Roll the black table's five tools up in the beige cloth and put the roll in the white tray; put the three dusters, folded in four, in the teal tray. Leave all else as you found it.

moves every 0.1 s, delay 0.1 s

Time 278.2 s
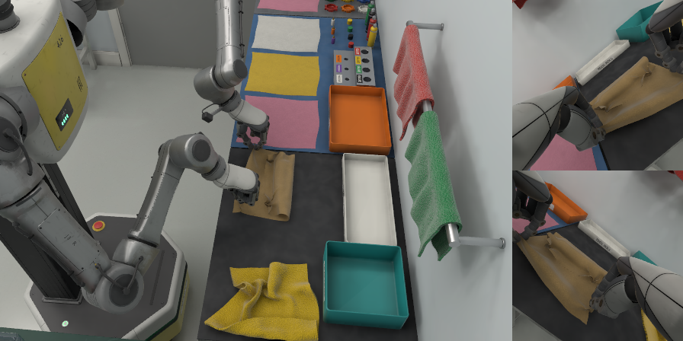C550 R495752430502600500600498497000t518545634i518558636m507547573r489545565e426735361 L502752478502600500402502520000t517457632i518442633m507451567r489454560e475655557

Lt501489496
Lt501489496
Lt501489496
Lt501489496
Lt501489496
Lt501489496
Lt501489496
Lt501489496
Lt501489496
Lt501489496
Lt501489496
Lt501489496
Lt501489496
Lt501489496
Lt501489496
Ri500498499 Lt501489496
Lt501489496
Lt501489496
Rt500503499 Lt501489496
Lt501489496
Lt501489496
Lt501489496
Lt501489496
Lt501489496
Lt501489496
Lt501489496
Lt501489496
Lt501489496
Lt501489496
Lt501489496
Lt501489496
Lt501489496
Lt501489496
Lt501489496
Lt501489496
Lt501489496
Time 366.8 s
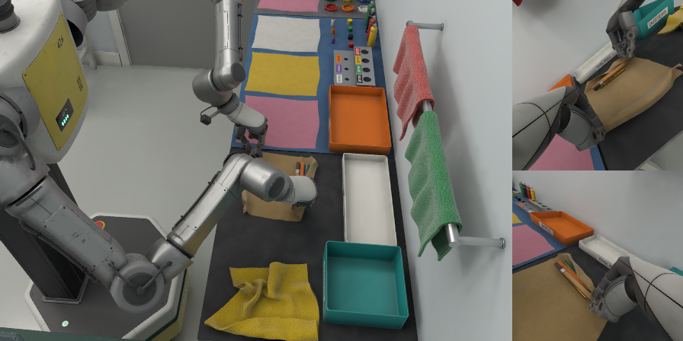C550 R527751431488595529597505522000t517542633i518557634m507547576r489544568e440725358 L501754478502600500402502520000t517457632i518442633m507451567r489454560e475657557

Rt499496502i499505502m500500504r500499504 Lt501489496
Rt500502500i500498500m500500503r500500503 Lt501489496
Rt501511496i502489496m500501497r500501499 Lt501489496
Rt500500501i500501500m500500499r500500499 Lt501489496
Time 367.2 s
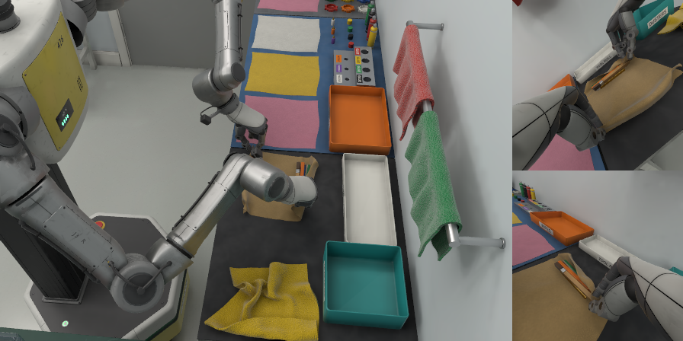C550 R527751431488595529597505522000t517541634i518559635m507547580r489543571e440725358 L501754478502600500402502520000t517457632i518442633m507451567r489454560e475657557

Rt499498501m500500502r500500501 Lt501489496
Rt500503499i500498499m500500502r500500502 Lt501489496
Rt501511496i502489497m500500498r500501498 Lt501489496
Rt502516494i503484494r500500497 Lt501489496
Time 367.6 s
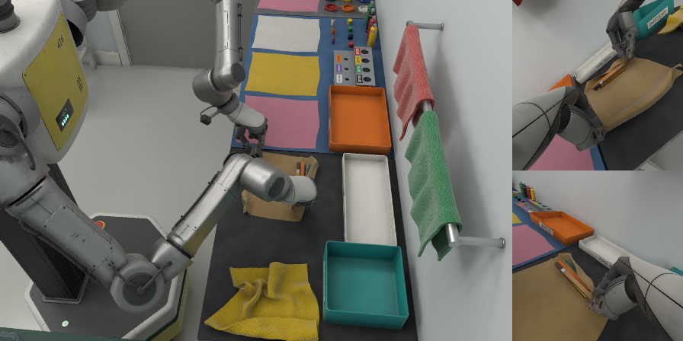C550 R527751431488595529597505522000t517542634i518559634m507547580r489544571e440725358 L501754478502600500402502520000t517457632i518442633m507451567r489454560e475657557

Rt501514495m500500497r500500497 Lt501489496
Rt501514495m500500497r500500497 Lt501489496
Rt501514495m500500497r500500497 Lt501489496
Rt501514495m500500497r500500497 Lt501489496
Rt501514495m500500497r500501497 Lt501489496
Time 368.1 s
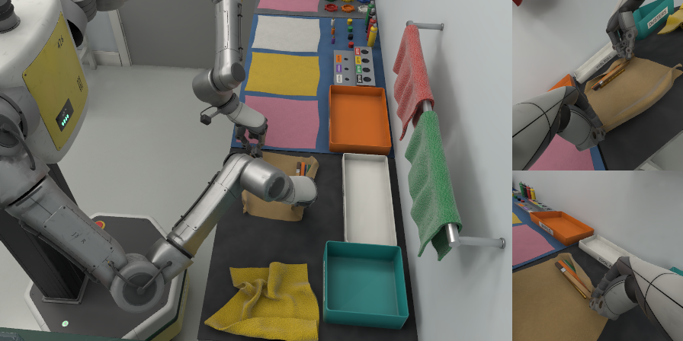C550 R527751431488595529597505522000t517543633i519557634m507547574r489544565e440725358 L501754478502600500402502520000t517457632i518442633m507451567r489454560e475657557

Rt501514495m500500497r500501497 Lt501489496
Rt501514495m500500497r500501497 Lt501489496
Rt501514495m500500497 Lt501489496
Rt501514495m500501497r500501498 Lt501489496
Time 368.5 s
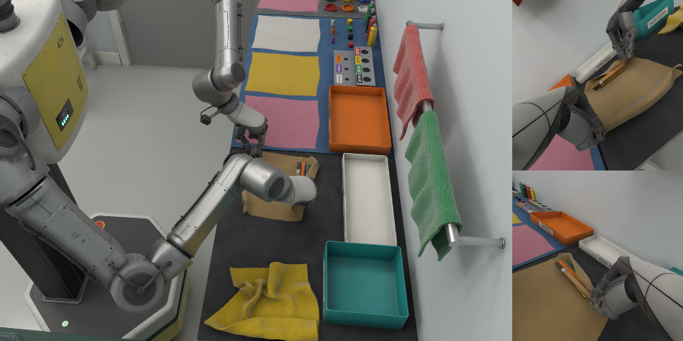C550 R527751431488595529597505522000t517543633i519557634m507547571r489545562e440725358 L501754478502600500402502520000t517457632i518442633m507451567r489454560e475657557

Rt501514495 Lt501489496
Rt501514495r500501499 Lt501489496
Rt501514495 Lt501489496
Rt501514495 Lt501489496
Rt501514494 Lt501489496
Rt501514494 Lt501489496
Rt501514495 Lt501489496
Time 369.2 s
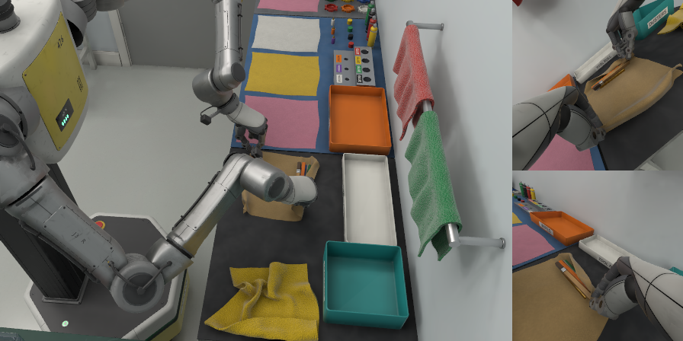C550 R527751431488595529597505522000t517543633i519557634m507548568r489546560e440725358 L501754478502600500402502520000t517457632i518442633m507451567r489454560e475657557

Rt501514495 Lt501489496
Rt501514495 Lt501489496
Rt501514495 Lt501489496
Rt501514495 Lt501489496
Rt501514495 Lt501489496
Rt501514495 Lt501489496
Rt501514495 Lt501489496
Rt501514495 Lt501489496
Rt501514495 Lt501489496
Rt501514495 Lt501489496
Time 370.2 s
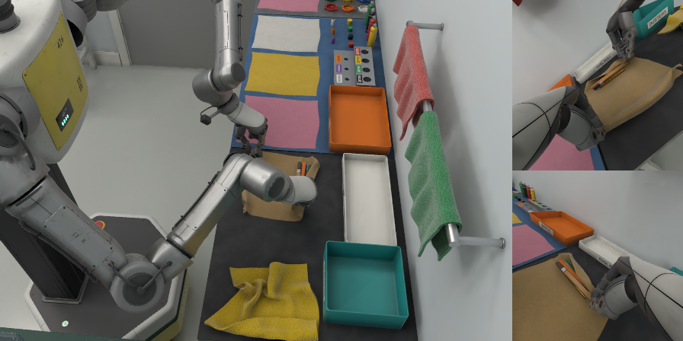C550 R527751431488595529597505522000t517543634i519558634m507548568r489546560e440725358 L501754478502600500402502520000t517457632i518442633m507451567r489454560e475657557

Rt501514494 Lt501489496
Rt501514494 Lt501489496
Rt501514495 Lt501489496
Rt501514495 Lt501489496
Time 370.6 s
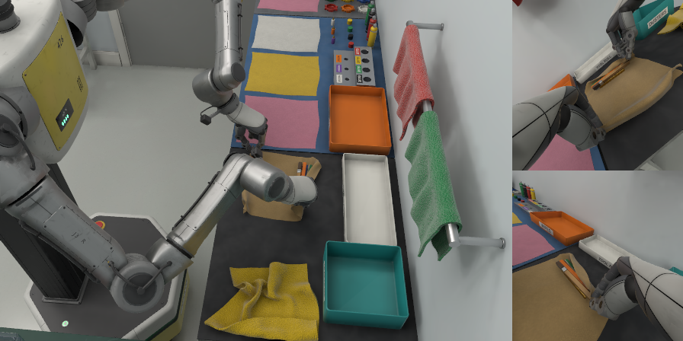C550 R527751431488595529597505522000t517543633i519557634m507548568r489546560e440725358 L501754478502600500402502520000t517457632i518442633m507451567r489454560e475657557

Rt501514495 Lt501489496
Rt501514495 Lt501489496
Rt501514495 Lt501489496
Rt501514495 Lt501489496
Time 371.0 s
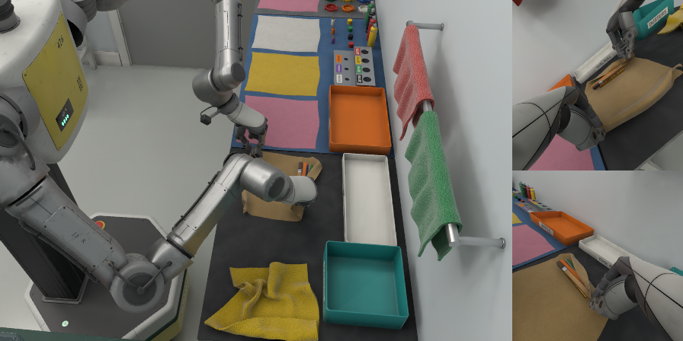C550 R527751431488595529597505522000t517543633i519558634m507548568r489546560e440725358 L501754478502600500402502520000t517457632i518442633m507451567r489454560e475657557

Rt501514495 Lt501489496
Rt501514495 Lt501489496
Rt501514495 Lt501489496
Rt501514495 Lt501489496
Rt501514495 Lt501489496
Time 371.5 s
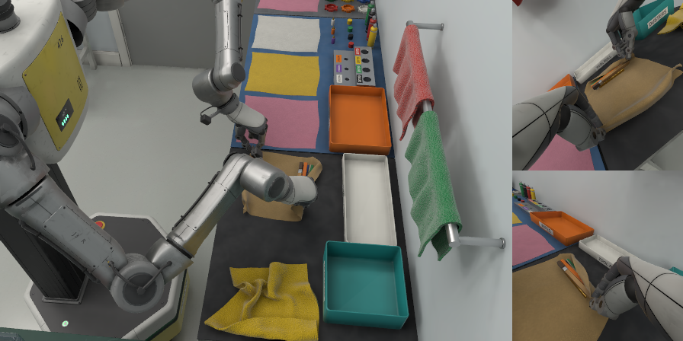C550 R527751431488595529597505522000t517543633i519558634m507548568r489546560e440725358 L501754478502600500402502520000t517457632i518442633m507451567r489454560e475657557

Rt501514494 Lt501489496
Rt501514494 Lt501489496
Rt501514495 Lt501489496
Rt501514495 Lt501489496
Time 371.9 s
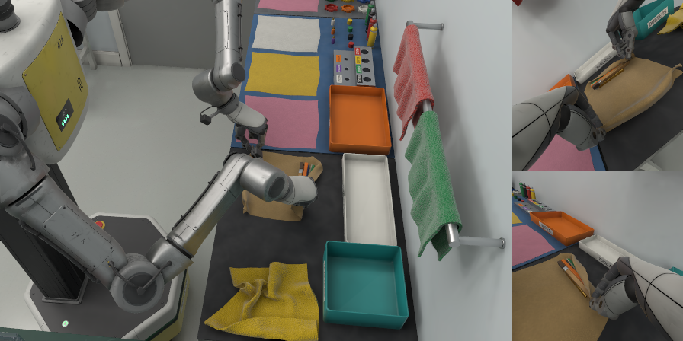C550 R527751431488595529597505522000t517543633i519558634m507548568r489546560e440725358 L501754478502600500402502520000t517457632i518442633m507451567r489454560e475657557

Rt501514495 Lt501489496
Rt501514495 Lt501489496
Rt501514495 Lt501489496
Rt501514495 Lt501489496
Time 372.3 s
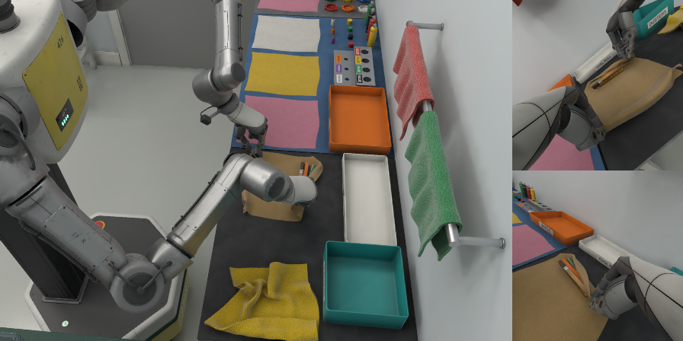C550 R527751431488595529597505522000t517543633i519558634m507548568r489546560e440725358 L501754478502600500402502520000t517457632i518442633m507451567r489454560e475657557

Rt501514495 Lt501489496
Rt501514495 Lt501489496
Rt501514495 Lt501489496
Rt501514494 Lt501489496
Rt501514494 Lt501489496
Rt501514494 Lt501489496
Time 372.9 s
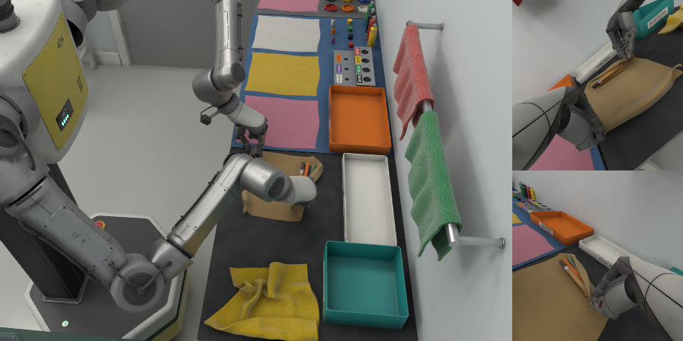C550 R527751431488595529597505522000t517543633i519558634m507548568r489546560e440725358 L501754478502600500402502520000t517457632i518442633m507451567r489454560e475657557

Rt501514495 Lt501489496
Rt501514495 Lt501489496
Rt501514495 Lt501489496
Rt501514495 Lt501489496
Rt501514495 Lt501489496
Rt501514495 Lt501489496
Rt501514495 Lt501489496
Rt501514495 Lt501489496
Rt501514495 Lt501489496
Rt501514495 Lt501489496
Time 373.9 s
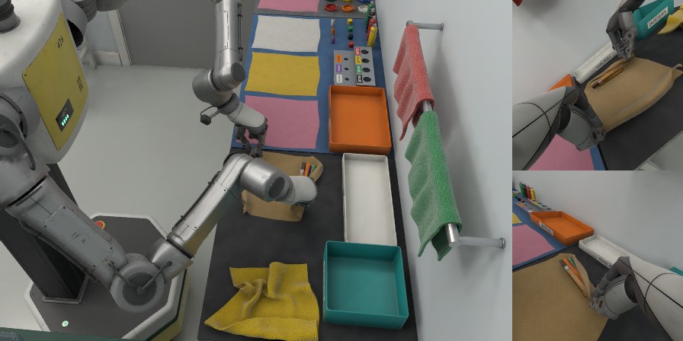C550 R527751431488595529597505522000t517543634i519558634m507548568r489546560e440725358 L501754478502600500402502520000t517457632i518442633m507451567r489454560e475657557

Rt501514495 Lt501489496
Rt501514495 Lt501489496
Rt501514494 Lt501489496
Rt501514494 Lt501489496
Rt501514495 Lt501489496
Rt501514495 Lt501489496
Rt501514495 Lt501489496
Rt501514495 Lt501489496
Rt501514495 Lt501489496
Rt501514495 Lt501489496
Rt501514495 Lt501489496
Rt501514495 Lt501489496
Rt501514495 Lt501489496
Rt501514494 Lt501489496
Rt501514494 Lt501489496
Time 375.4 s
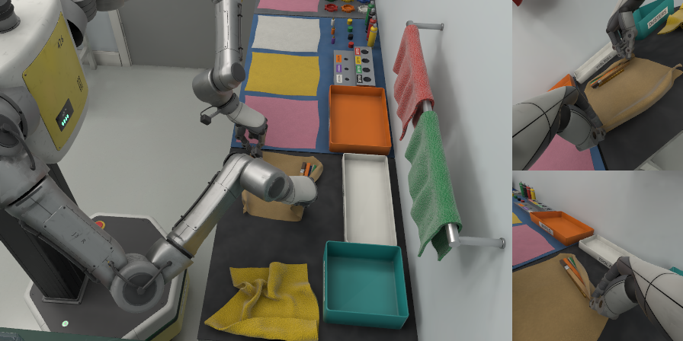C550 R527751431488595529597505522000t517543633i519558634m507548568r489546560e440725358 L501754478502600500402502520000t517457632i518442633m507451567r489454560e475657557

Rt501514495 Lt501489496
Rt501514495 Lt501489496
Rt501514495 Lt501489496
Rt501514495 Lt501489496
Rt501514495 Lt501489496
Rt501514495 Lt501489496
Rt501514495 Lt501489496
Rt501514495 Lt501489496
Rt501514494 Lt501489496
Rt501514494 Lt500490497i501509497m500500501
Rt501514495 Lt500496499i501504499m500502503r501501504
R500499500t501514495 Lt499504501i499496502m500502508r501503507
R500498500t501514495 Lt499508501i499492502m500501511r501503508
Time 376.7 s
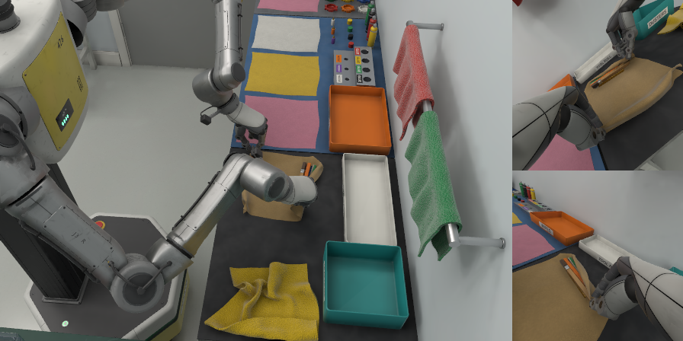C550 R527751431488595529597505522000t517543633i519558634m507548568r489546560e440725358 L501754478502600500402502520000t517457633i518441634m507453569r489455562e475657557

R500498500t501514495 L499498499t498509502i498491502r500502507
R501497499t501514495 Lt499506501i499495501r500500505
R501497499t501514495 L499497500i500498500m500500502
R502497499t501514495 L500495500t499504500i499496500
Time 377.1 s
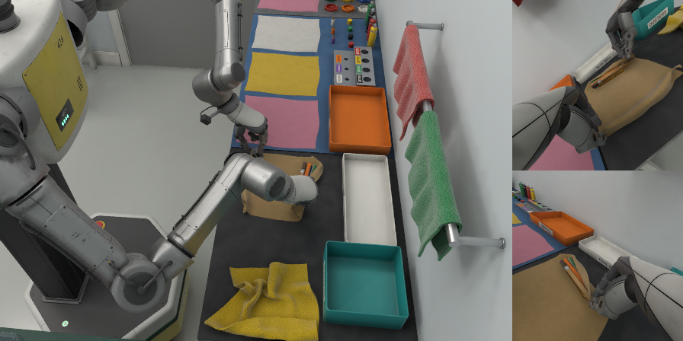C550 R528750431488595529597505522000t517543633i519558634m507548568r489546560e441724358 L501754478502600500402502519007t516466634i516433636m507453579r490457571e475656557

R502497499t501514495 L501493499t499505500i499495500
R502496499t501514494 L503491498
R502497499t501514494 L508489498t500501500i500499500
R503497499t501514495 L516486496t499503500i500497500
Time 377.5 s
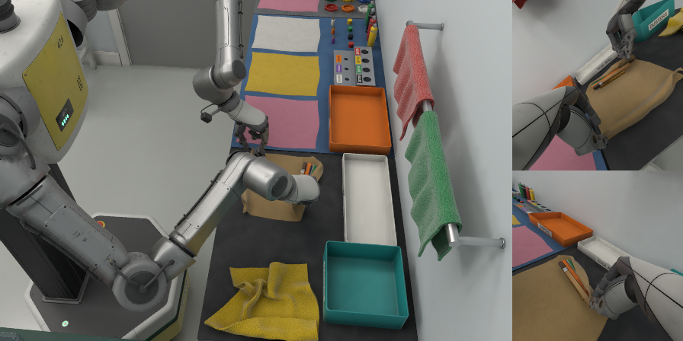C550 R529749431488595529597505522000t517544633i519558634m507548568r489546560e442724359 L502751478502600500402502520013t515470634i516429636m507453580r490457571e475654557

R503497498t501514495 L523484494t499504500i500495500
R503496498t501514495 L528483492
R503497498t501514495 L530485491499501500500t500501500i500499500
R503497499t501514495 L531489490498502501500t500502500i500498500
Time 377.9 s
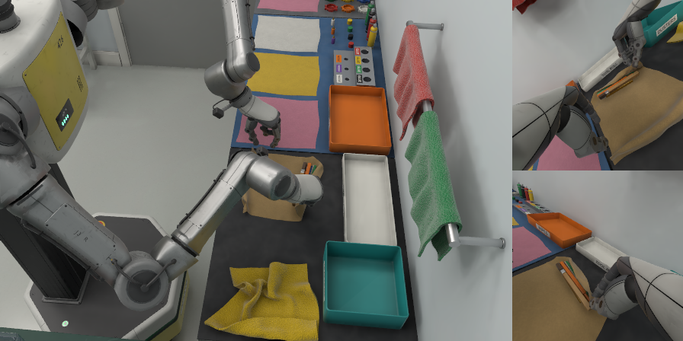C550 R531749430488595529597505522000t517543633i519558634m507548568r489546560e443723359 L513745475502600500402502520019t515474634i516425636m507453580r490457571e477649554

R502498500t501514495 L531494490497503501500t499503500i500497500e506494489
R501498500t501514495 L531497490497503501500
R501499499t501514494 L530499490496503501500
R501499499t501514494 L530499489496504501500
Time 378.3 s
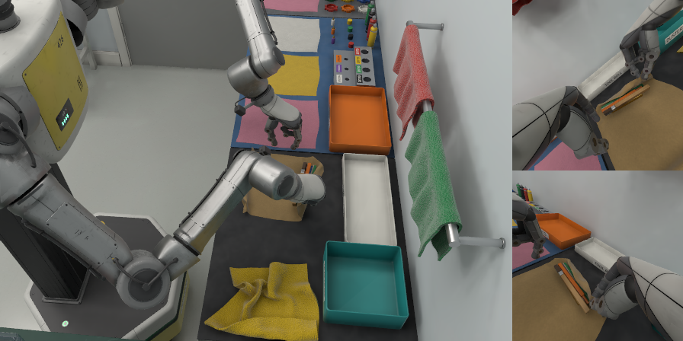C550 R532748430488595529597505522000t517544633i519558635m507548568r489546560e444722359 L526743471500600496403501524023t514476634i516422636m507453580r490457571e480647549

R501498499t501514494 L529499489496504501500
R501498499t501514495 L527499490497503501500
R501498499t501514495 L522499492497502500500
Rt501514495 L514499495498501500500
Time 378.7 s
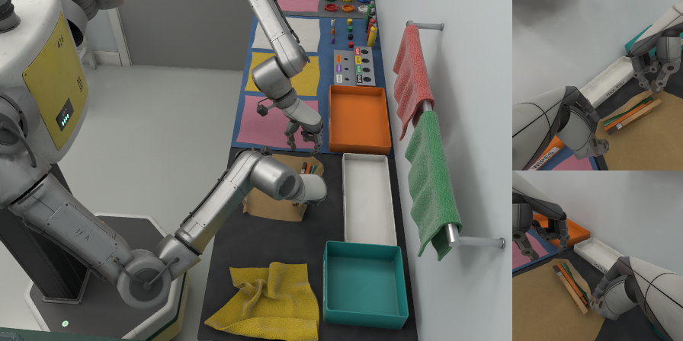C550 R533748430488595529597505522000t517543633i519558634m507548568r489546560e445721359 L538743466497600492404499528023t514477634i516422636m507453580r490457571e482648544

Rt501514495 L506499498499501500500
R499499500t501514495 L501499499
Rt501514495
Rt501514495
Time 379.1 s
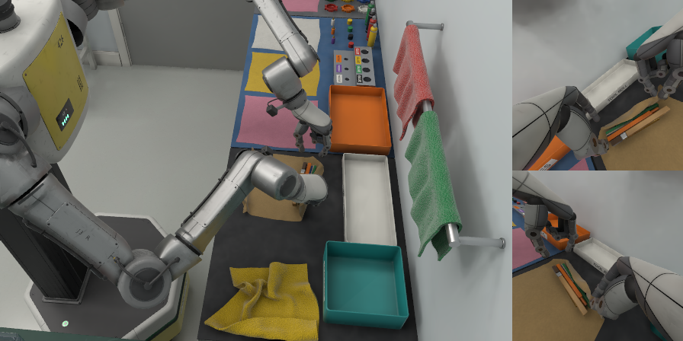C550 R533748430488595529597505522000t517544633i519558634m507548568r489546560e445721359 L541743465497599490405500530023t514477634i516422636m507453580r490457571e482648543

Rt501514495
Rt501514495 L499499500
Rt501514494
Rt501514494
Rt501514494
Rt501514495
Rt501514495
Rt501514495
Rt501514495
Rt501514495
Rt501514495
Rt501514495
Rt501514495
Rt501514495
Rt501514494
Rt501514494
Rt501514494
Rt501514495
Rt501514495
Rt501514495
Rt501514495
Rt501514495
Rt501514495
Rt501514495
Rt501514495
Rt501514495
Rt501514494
Rt501514494
Rt501514494
Rt501514495
Rt501514495
Rt501514495
Rt501514495
Rt501514495
Rt501514495
Rt501514495
Rt501514495
Rt501514495
Rt501514494
Rt501514494
Rt501514494
Rt501514495
Rt501514495
Rt501514495
Rt501514495
Rt501514495
Rt501514495
Rt501514495
Rt501514495
Rt501514495
Rt501514494
Rt501514494
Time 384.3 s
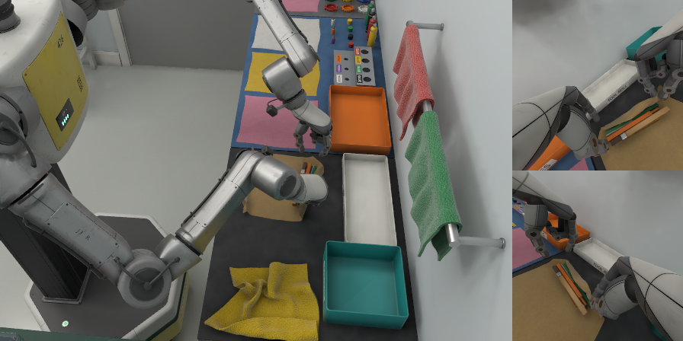C550 R533748430488595529597505522000t517543633i519558634m507548568r489546560e445721359 L542743465497599490404500530023t514477634i516422636m507453580r490457571e482648543

Rt501514494
Rt501514495
Rt501514495
Rt501514495
Rt501514495
Rt501514495
Rt501514495
Rt501514495
Rt501514495
Rt501514495
Rt501514494
Rt501514494
Rt501514494
Rt501514495
Rt501514495
Rt501514495
Rt501514495
Rt501514495
Rt501514495
Rt501514495
Rt501514495
Rt501514495
Rt501514494
Rt501514494
Rt501514494
Rt501514495
Rt501514495
Rt501514495
Rt501514495
Rt501514495
Rt501514495
Rt501514495
Rt501514495 Lt500501500
Rt501514495 L499499500500501500500t499504500i500496500
Rt501514494 L501500500501503502500t499508500i500492500
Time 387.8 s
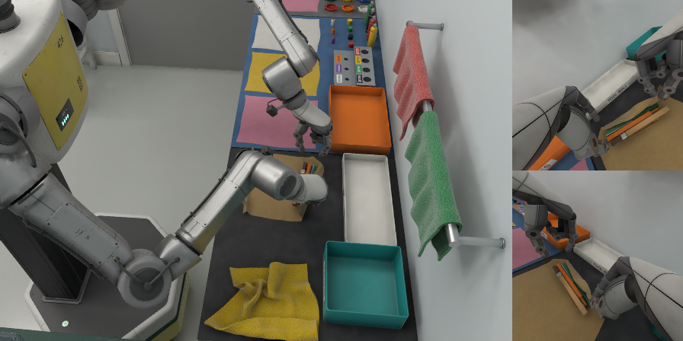C550 R533748430488595529597505522000t517544633i519558635m507548568r489546560e445721359 L542743465497599490405500530024t514478634i516421636m507453580r490457571e482648543

Rt501514494 L503501500503505504500t499509500i500490500
Rt501514494 L505502500504508505500
Rt501514495 L507503500504510507500
Rt501514495 L508503500504511508500
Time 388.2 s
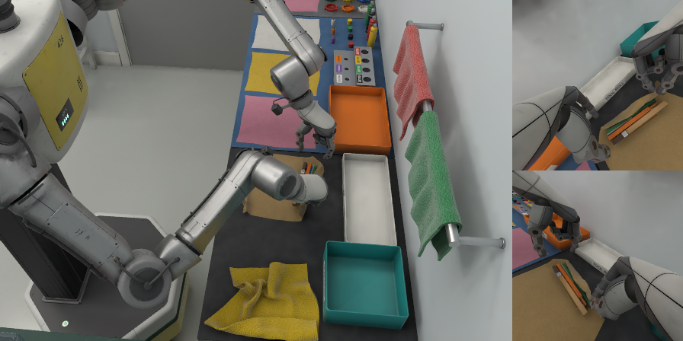C550 R533748430488595529597505522000t517543633i519558634m507548568r489546560e445721359 L544744465488599497409490540038t513486634i516411636m507453580r490457571e484650540

Rt501514495 L508503500504511507500
Rt501514495 L506505500504510505500
Rt501514495 L504508500503507504500
Rt501514495 L502509499
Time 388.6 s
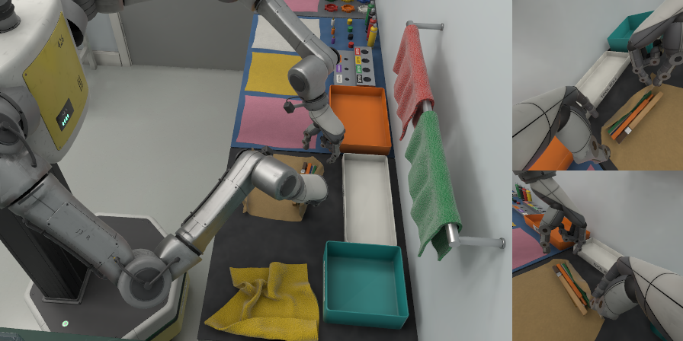C550 R533748430488595529597505522000t517544633i519558634m507548568r489546560e445721359 L546746466480598504416481550038t512486634i516411636m507453580r490457571e484655538

Rt501514495 L501509499500501500500
Rt501514495 L500508500
Rt501514495 L500506500
Rt501514494 L499503500
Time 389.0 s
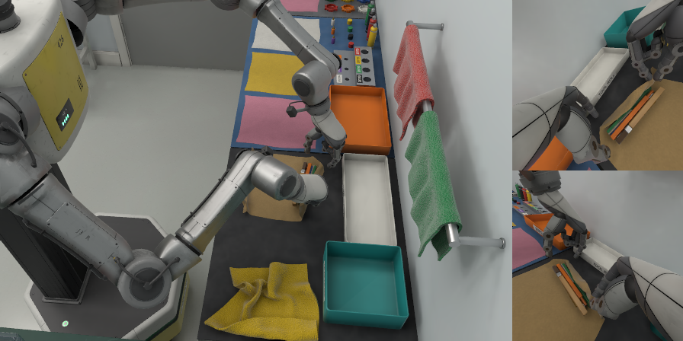C550 R533748430488595529597505522000t517544633i519558635m507548568r489546560e445721359 L547751466479598505417480552038t512486634i516411636m507453580r490457571e485660536

Rt501514494
Rt501514494
Rt501514495 L499499500
Rt501514495
Rt501514495
Rt501514495
Rt501514495
Rt501514495
Rt501514495
Rt501514495
Rt501514495
Rt501514494
Rt501514494 L499500499
